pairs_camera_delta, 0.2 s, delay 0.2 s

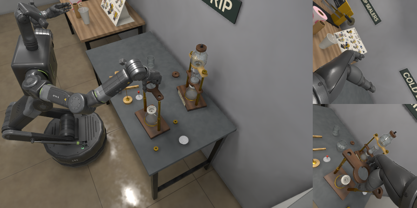R -29 -94 1069, 0 61 79, 63 -61 47, 47, tips 15 7 125, 15 93 127, 6 44 63, -11 43 56, -22 42 51. L -649 -689 1495, 99 -1 -14, -9 75 -66, 96, tips 15 12 123, 21 -106 124, 4 -106 125, -13 -107 122, -28 -104 102. Base. Camera 1138, 0 -61 -79

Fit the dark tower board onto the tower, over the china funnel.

R: position x=+0 y=+11 z=+15 rotation rx=-0.5 ry=+0.0 rz=+0.0 grip=-15 thumb thumb_x=+1 thumb_y=+20 thumb_z=-2 index index_x=+0 index_y=-18 index_z=+1 middle middle_x=+0 middle_y=+0 middle_z=+0 ring ring_x=+0 ring_y=+0 ring_z=+0 little little_x=+1 little_y=-1 little_z=+1 | L: position x=+0 y=+0 z=+0
